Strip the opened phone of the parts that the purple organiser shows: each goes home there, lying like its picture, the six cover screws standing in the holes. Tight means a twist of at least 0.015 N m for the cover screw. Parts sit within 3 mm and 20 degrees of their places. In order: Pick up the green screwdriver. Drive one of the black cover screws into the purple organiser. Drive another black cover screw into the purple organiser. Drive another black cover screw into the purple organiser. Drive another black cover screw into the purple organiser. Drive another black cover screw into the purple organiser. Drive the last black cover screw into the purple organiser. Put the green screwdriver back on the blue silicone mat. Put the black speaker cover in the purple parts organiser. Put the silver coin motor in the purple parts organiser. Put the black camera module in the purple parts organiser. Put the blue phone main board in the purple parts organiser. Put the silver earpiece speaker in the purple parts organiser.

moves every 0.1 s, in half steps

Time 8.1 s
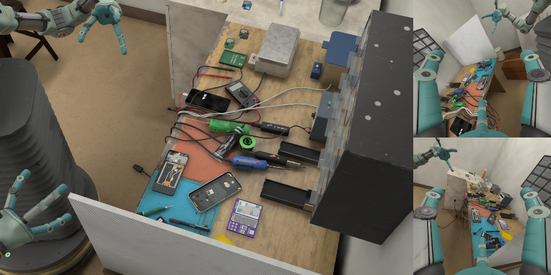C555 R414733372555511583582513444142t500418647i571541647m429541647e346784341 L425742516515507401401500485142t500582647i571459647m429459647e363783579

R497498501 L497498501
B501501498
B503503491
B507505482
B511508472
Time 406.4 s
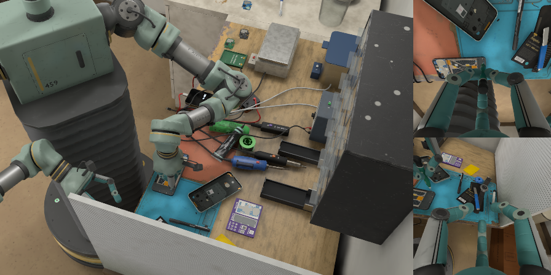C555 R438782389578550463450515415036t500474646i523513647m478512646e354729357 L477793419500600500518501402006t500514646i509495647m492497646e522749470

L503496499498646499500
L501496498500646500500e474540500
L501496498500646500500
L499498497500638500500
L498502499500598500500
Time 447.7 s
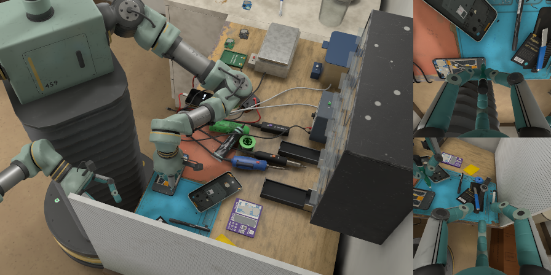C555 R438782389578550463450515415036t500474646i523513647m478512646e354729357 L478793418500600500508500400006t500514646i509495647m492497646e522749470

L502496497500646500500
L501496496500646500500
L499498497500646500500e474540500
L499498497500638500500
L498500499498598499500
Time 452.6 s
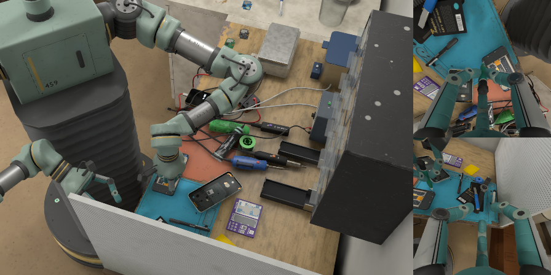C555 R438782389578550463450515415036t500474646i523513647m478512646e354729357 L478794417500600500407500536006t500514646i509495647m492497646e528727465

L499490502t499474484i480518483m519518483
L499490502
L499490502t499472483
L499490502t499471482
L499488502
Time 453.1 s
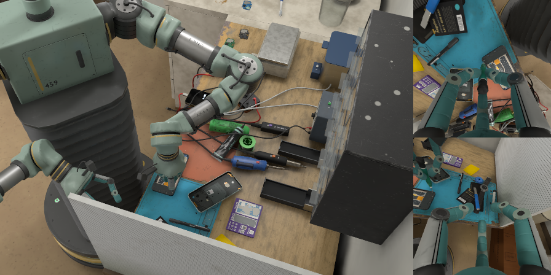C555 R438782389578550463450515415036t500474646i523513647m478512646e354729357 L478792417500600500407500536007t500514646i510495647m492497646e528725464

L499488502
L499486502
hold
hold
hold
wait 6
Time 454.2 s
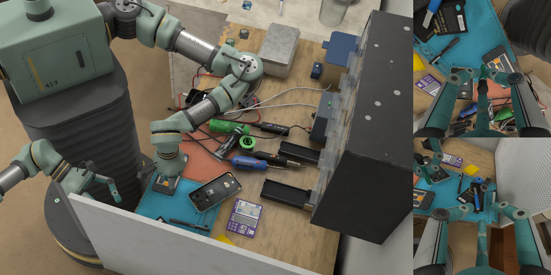C555 R438782389578550463450515415036t500474646i523513647m478512646e354729357 L478791417500600500407500536007t500514646i510495647m492497646e528724464

L496500502500548500500e496518499
L494502501500596500500
L492502502500634500500
L494502501500644500500t499469480i476520479m523520479
L494500501500646500500t499467477i472522475m527521475e493530503
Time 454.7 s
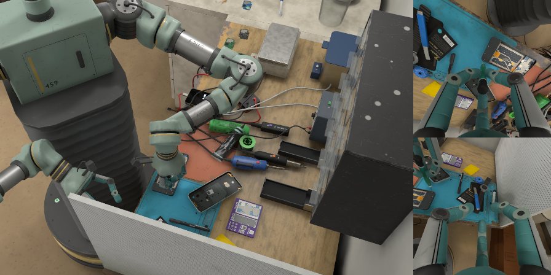C555 R438782389578550463450515415036t500474646i523513647m478512646e354729357 L477791417500600500446500584006t500514646i510495647m492497646e528728465

L495500504500646500500t499466475i469523471m529522471
L493498503500646500500t499467476
L495498504500646500500e492530505
L495498504500646500500
L497498505500646500500
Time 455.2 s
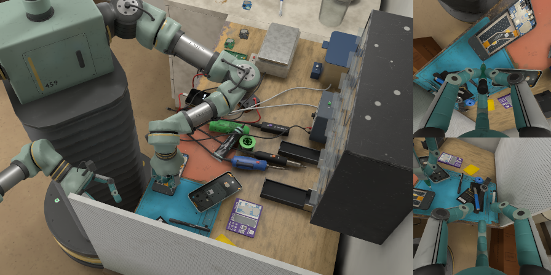C555 R438782389578550463450515415036t500474646i523513647m478512646e354729357 L476792417500600500548500588006t500514646i510495647m492497646e527734466

L497498508500646500500e491532506
L498498506500646500500e490534508
L498500506500646500500
L499498504500646500500
L501500506498646499500e490530508
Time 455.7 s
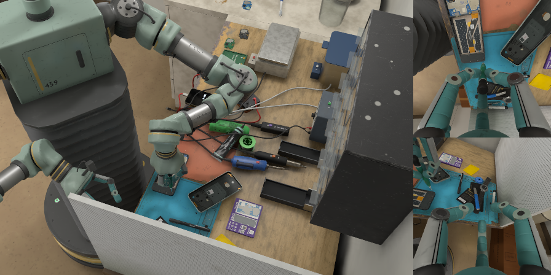C555 R438782389578550463450515415036t500474646i523513647m478512646e354729357 L476792418500600500600500500006t500514646i510495647m492497646e525740468

L501498506498646499500
L502500504498646499500e486538510
L503498502500646500500
L503500502500646500500e481540507
L503498502500644500500
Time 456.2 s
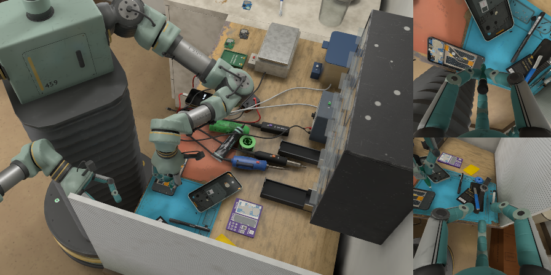C555 R438782389578550463450515415036t500474646i523513647m478512646e354729357 L477792418500600500548500413006t500514646i510495647m492497646e523747470

L502498501500644500500e481542504
L503498499498646499500
L501500498500646500500
L501498498498646499500e474540500
L501498496500646500500
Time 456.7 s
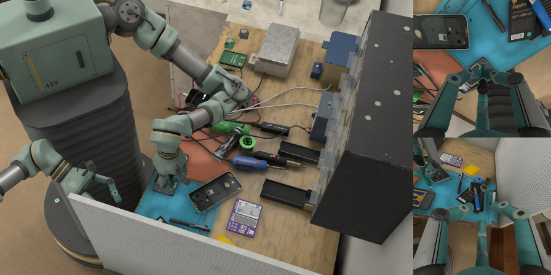C555 R438782389578550463450515415036t500474646i523513647m478512646e354729357 L478793418500600500447500415006t500514646i510495647m492497646e519755471

L499498497498638499500
L499500497500598500500
L500502500500552500500
hold
L499500502t499471481i475521478m523520478
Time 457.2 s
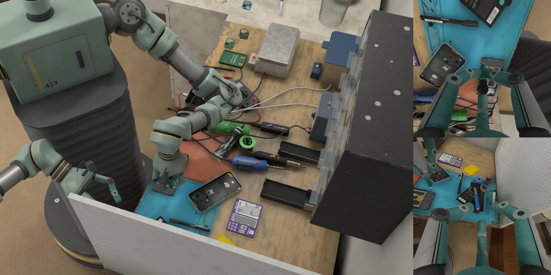C555 R438782389578550463450515415036t500474646i523513647m478512646e354729357 L478793417500600500406500465006t500514646i510495647m492497646e515760471

Lt499474484i480519483m519518483
hold
hold
L499500502t499472482
L499502502e500498500
L500506500e500498500
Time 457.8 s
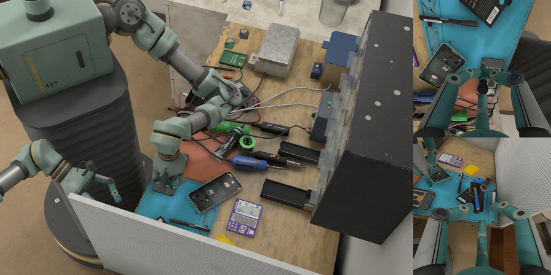C555 R438782389578550463450515415036t500474646i523513647m478512646e354729357 L478794417500600500406500465007t500514646i510495647m492497646e515760471

L499506502e502498501
hold
L499504502t499471481i475520479m523520479
L499504502t499468478i472522474m526521475
Lt499467476i469523470m529522471
hold
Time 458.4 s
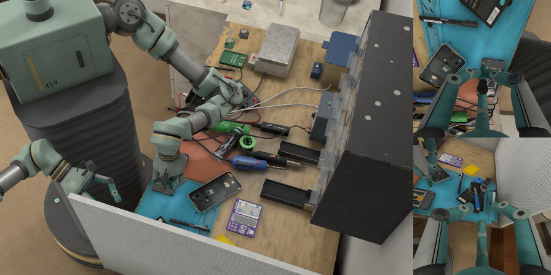C555 R438782389578550463450515415036t500474646i523513647m478512646e354729357 L478794417500600500407500464006t500514646i510495647m492497646e516759471

hold
L499500502
L499496502
hold
L501496503e506492499
L501500503t500471481i475520478m523520479e504492501
L501504503t500474484i479518482m519518483e503494502
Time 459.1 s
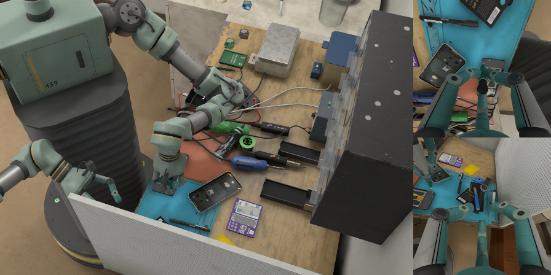C555 R438782389578550463450515415036t500474646i523513647m478512646e354729357 L478794417500600500406500465006t500514646i510495647m492497646e517758471

L499504502
Lt500473483i477519481m521519482
Lt500469480i474521477m524521478
Lt500467477i471522472m527522473
Lt500467476i469523470m529523471
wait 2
L499504504500452500500
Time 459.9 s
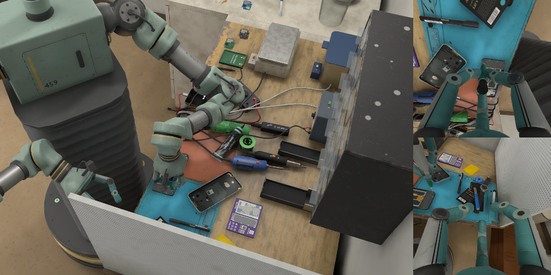C555 R438782389578550463450515415036t500474646i523513647m478512646e354729357 L478794417500600500406500465006t500514646i510495647m492497646e517757471

L498504506500404500500
L497504508501366498500e519472500
L497504508500356500500e516472498
L496504507500354500500e516474498
L496504507500352500500e516474498
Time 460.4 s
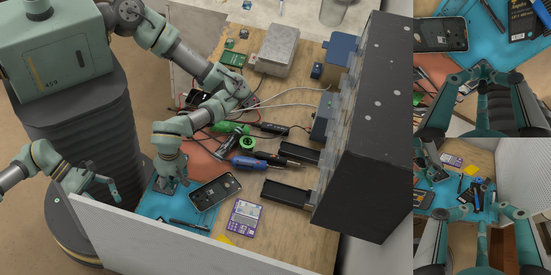C555 R438782389578550463450515415036t500474646i523513647m478512646e354729357 L478794418500600500464500407006t500514646i510495647m492497646e521751471

L494502506500352500500e513472494
L494500506502354501500e512472493
L495500504502354501500e512472493
L494500501500354500500
L494500501500352500500
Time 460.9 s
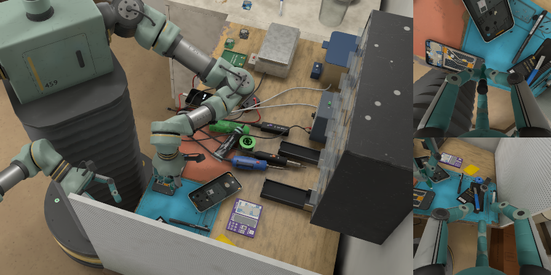C555 R438782389578550463450515415036t500474646i523513647m478512646e354729357 L477795418500600500564500423006t500514646i510495647m492497646e524745470

L493500500500352500500e506476487
L496500499500352500500
L496500499500354500500
L497500498500354500500e505478489
L498500496500354500500
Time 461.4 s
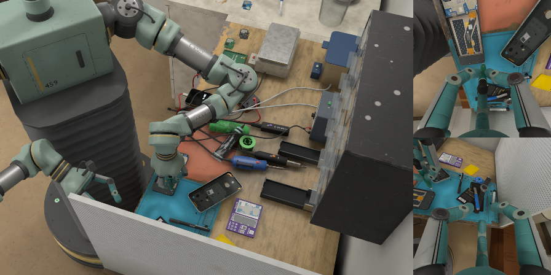C555 R438782389578550463450515415036t500474646i523513647m478512646e354729357 L477795418501600500598500519006t500514646i510495647m492497646e526738468

L498500496499354502500
L499500497500354500500e504480491
L501500498500354500500
L501500498500352500500
L502500497500352500500
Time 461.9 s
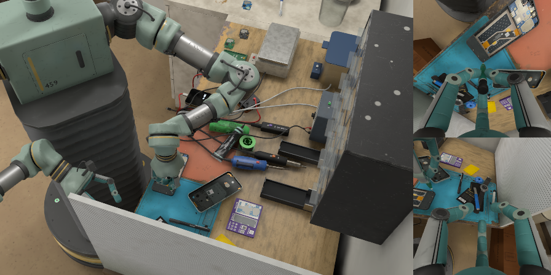C555 R438782389578550463450515415036t500474646i523513647m478512646e354729357 L477795417500600500530500595006t500514646i510495647m492497646e527733466

L503500499500352500500e503482495
L504500501500354500500
L503500502499354502500
L503500502500354500500
L503500502500362500500e504484498
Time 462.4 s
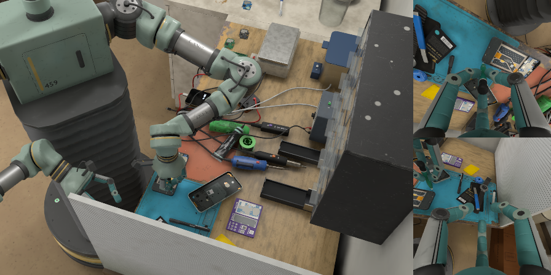C555 R438782389578550463450515415036t500474646i523513647m478512646e354729357 L477795416500600500431500572006t500514646i510495647m492497646e528728465

L503500502500400500500
hold
hold
hold
hold
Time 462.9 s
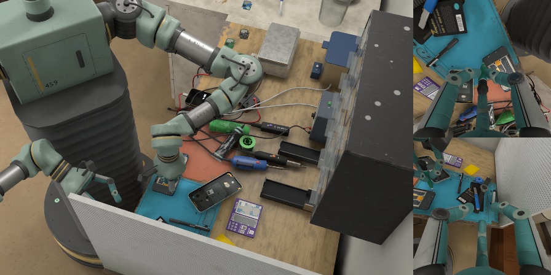C555 R438782389578550463450515415036t500474646i523513647m478512646e354729357 L478795416500600500407500536006t500514646i510495647m492497646e528727465

L498496503
L498492503
L498488503
L496486502500508500500t500471481i475520478m523520479
L496490502500546500500t500474484i479518482m519518483
L494494501500592500500
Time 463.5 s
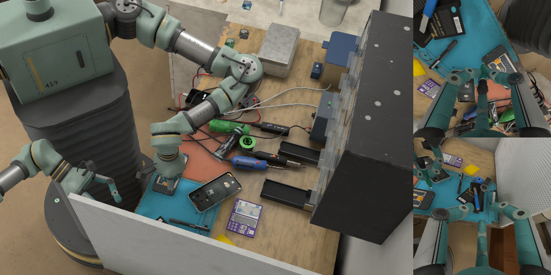C555 R438782389578550463450515415036t500474646i523513647m478512646e354729357 L478793417500600500409500542006t500514646i510495647m492497646e528726465

L494496501500626500500e494524501
L494496501500640500500t500471481i477519480m521519481
L493498503500642500500t500468478i474521477m524521478
L493498503500644500500t500467476i471522472m527522474
L495498504500644500500i469523470m529523471e493528503
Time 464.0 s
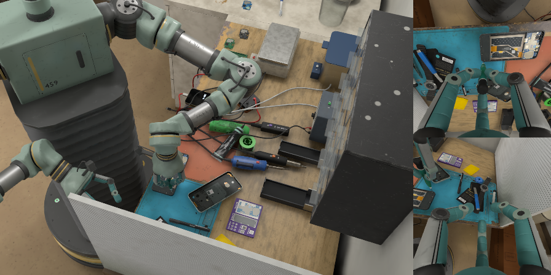C555 R438782389578550463450515415036t500474646i523513647m478512646e354729357 L477793417500600500484500599006t500514646i510495647m492497646e527730465

L495498504500644500500
L497498505500642500500m528523472
L497496505498642499500e492526505
L498496506498642499500
L498498506500644500500
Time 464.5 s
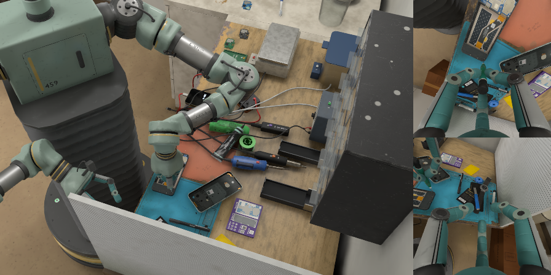C555 R438782389578550463450515415036t500474646i523513647m478512646e354729357 L476793417500600500584500555006t500514646i510495647m492497646e526736467

L500498507500644500500e490530508
L501498506500644500500
L501498506500642500500
L502498504498642499500e488532507
L501498503498642499500
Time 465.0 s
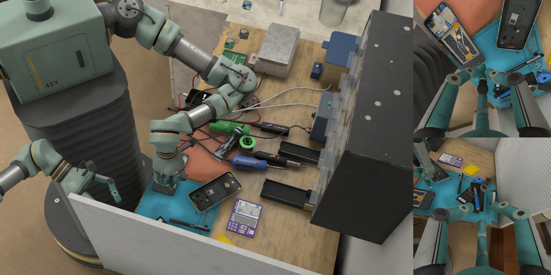C555 R438782389578550463450515415036t500474646i523513647m478512646e354729357 L477793418500600500594500465006t500514646i510495647m492497646e525741469

L501498503500644500500
L502496501500644500500e487532506
L504496501500636500500
L502500501500596500500
L502500501498550499500
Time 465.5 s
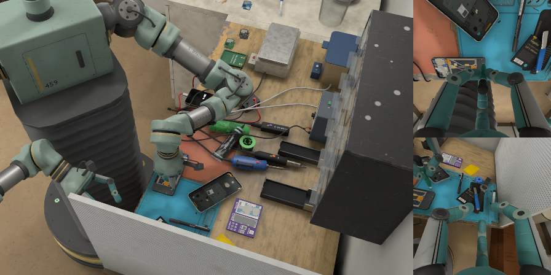C555 R438782389578550463450515415036t500474646i523513647m478512646e354729357 L478793418500600500518500402006t500514646i510495647m492497646e522748470

L499500502
Lt500471481i475520478m523520479
L499498502500500500500t500474484i479519482m519518484
hold
hold
Lt500472482
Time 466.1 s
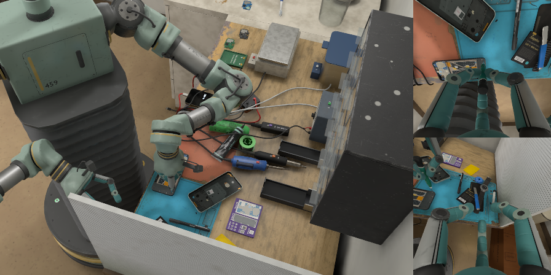C555 R438782389578550463450515415036t500474646i523513647m478512646e354729357 L478793418500600500515500401007t500514646i510495647m492496646e522748471

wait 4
L499498502
L499500504
L499504504
L498508503
L499506502
Li477519480m521520481
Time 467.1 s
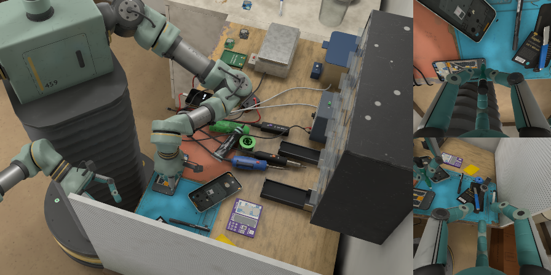C555 R438782389578550463450515415036t500474646i523513647m478512646e354729357 L478794419500600500515500401006t500514646i510495647m492496646e522749471

Lt500469479i474521476m524521477
Lt500467476i471522472m528522473
Li469523470m529523471
Li469523471
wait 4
L499500502
L497496501
hold
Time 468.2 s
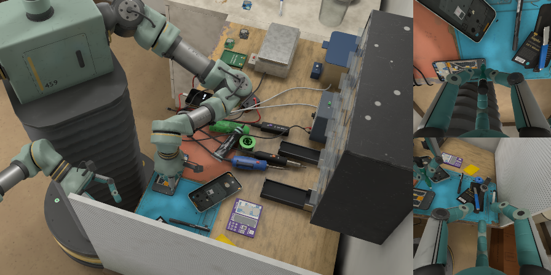C555 R438782389578550463450515415036t500474646i523513647m478512646e354729357 L478794418500600500515500401006t500514646i509495646m492497646e522749471

hold
L497500501t500471481i475520478m523520479
L499504502500492500500t500474484i479519482m519518483
L496504502500454500500e500502500
L496504502500408500500t500472482i476520479m523520480
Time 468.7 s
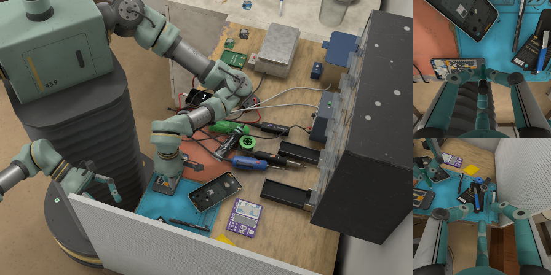C555 R438782389578550463450515415036t500474646i523513647m478512646e354729357 L477794418500600500528500404006t500514646i510495647m492497646e522749471

L495504504500374500500t500468479i472522475m526522476
L496504502500360500500t500467477i469523471m529523472e508476491
L494504501502356501500
L494504501502356501500e505480489
L494504501502354501500t500467476
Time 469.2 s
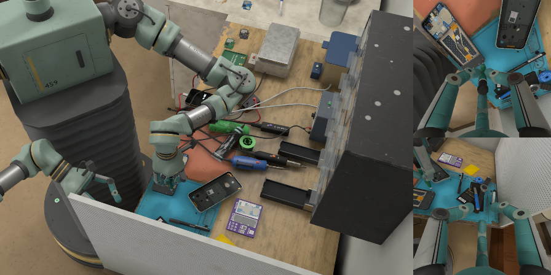C555 R438782389578550463450515415036t500474646i523513647m478512646e354729357 L477794418500600500596500472006t500514646i510495646m492497646e524743469

L496504499500354500500
L497504498500354500500e504480491
L497504498500364500500
L498504499500402500500
hold
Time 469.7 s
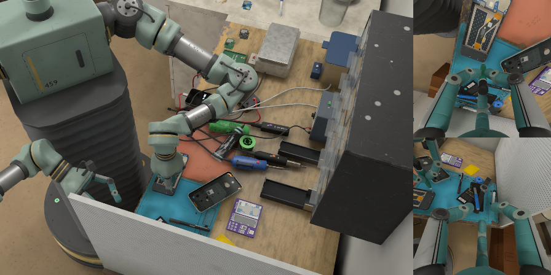C555 R438782389578550463450515415036t500474646i523513647m478512646e354729357 L476794417500600500581500559006t500514646i510495646m492496646e526738467

L499504502500482500500
hold
hold
hold
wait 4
L499504502502452501500
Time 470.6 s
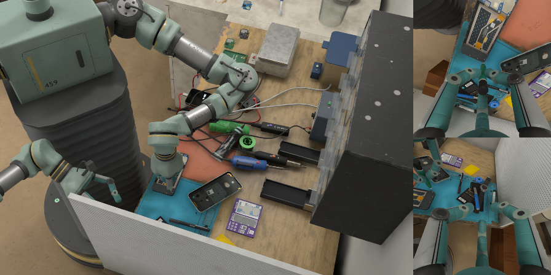C555 R438782389578550463450515415036t500474646i523513647m478512646e354729357 L476794417500600499578500562006t500514646i510495646m492496646e526737467

L500504500502406501500e502492497
L502504501500368500500
L503504499500358500500
L502504501500356500500e505484496
L503504499500354500500
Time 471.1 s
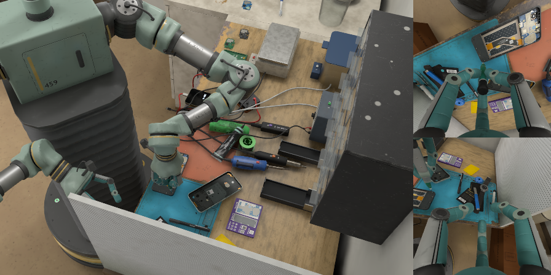C555 R438782389578550463450515415036t500474646i523513647m478512646e354729357 L476794417500600500507500600006t500514646i509495646m492496646e527733466

L503504502500356500500
L504504501500354500500e504484498
L505504503500356500500
L503504502500362500500
L502504504500402500500
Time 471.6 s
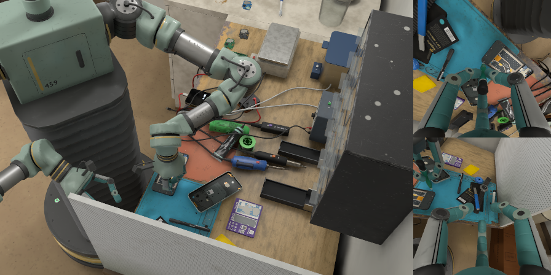C555 R438782389578550463450515415036t500474646i523513647m478512646e354729357 L477794417500600500418500557006t500514646i509495646m492496646e528729465

L501504503500446500500
L499504504
hold
hold
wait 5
L501502503
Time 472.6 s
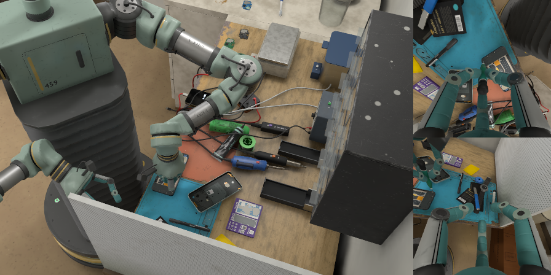C555 R438782389578550463450515415036t500474646i523513647m478512646e354729357 L477794417500600500407500536006t500514646i510495646m492496646e528727465

L501500503
L501498503
L499496502
L498496503
L498494503t500469479i472522475m526522475
L499492502t500474484i479518482m519520482
